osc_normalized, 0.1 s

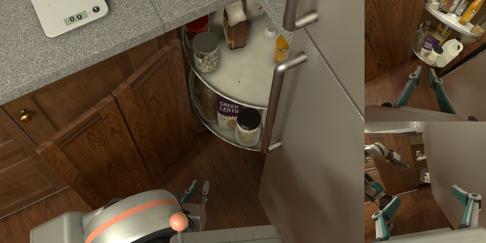R 470 -112 233, 20 98 -7, 98 -20 2, 144. L 399 432 301, 55 60 -58, 81 -56 19, 24. Camera 265 3 1724, 11 42 -90, 90 -43 -8

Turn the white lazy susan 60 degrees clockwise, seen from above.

[0.000, 0.000, 0.000, 0.000, 0.000, 0.000, -1.00, 0.117, 0.039, 0.067, 0.049, 0.020, -0.006, 1.00]
